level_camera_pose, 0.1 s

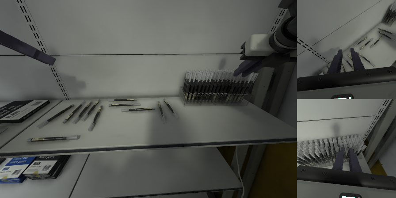R 367 113 390, 25 66 71, 95 -1 -33, 16. L -318 53 329, 39 67 63, 86 0 -52, 30. Base. Head 13 31. Camera 1366, 0 51 86, 100 0 0
R592528347525566571595499467016 L420513332539567563586500448030 B500500500 E500500

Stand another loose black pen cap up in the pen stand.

R588524342520568570595504469016
